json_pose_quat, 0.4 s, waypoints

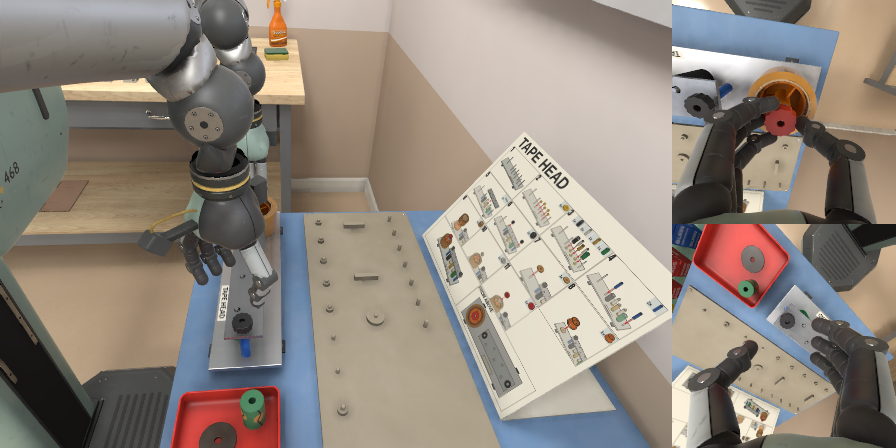R 416 -172 191, 1 0 -100, -70 71 0, 61, tips 0 -40 145, 23 39 146, 0 39 147, -23 39 146. L 419 152 111, 0 -1 -100, -5 100 -1, 31, tips 0 21 144, 23 -14 144, 0 -27 147, -23 -14 143. Base. Camera 475 -539 583, 14 77 -63, 99 -12 7
{"right": {"position": [0.416, -0.172, 0.191], "rotation": [0.003, -0.381, 0.925, -0.001], "gripper": 0.061, "thumb": [0.000, -0.040, 0.145], "index": [0.023, 0.039, 0.146], "middle": [0.000, 0.039, 0.147], "ring": [-0.023, 0.039, 0.146]}, "left": {"position": [0.419, 0.152, 0.111], "rotation": [0.001, -0.023, 1.000, -0.003], "gripper": 0.031, "thumb": [0.000, 0.021, 0.144], "index": [0.023, -0.014, 0.144], "middle": [0.000, -0.027, 0.147], "ring": [-0.023, -0.014, 0.143]}, "base": [0.000, 0.000, 0.000]}

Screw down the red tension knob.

{"right": {"position": [0.416, -0.173, 0.190], "middle": [0.000, 0.040, 0.147], "ring": [-0.023, 0.039, 0.147]}, "left": {"position": [0.419, 0.149, 0.111], "rotation": [0.003, 0.443, 0.896, -0.004], "gripper": 0.016, "thumb": [0.000, 0.014, 0.142], "index": [0.023, -0.017, 0.145], "middle": [0.000, -0.019, 0.145], "ring": [-0.023, -0.018, 0.145]}, "base": [0.000, 0.000, -0.001]}
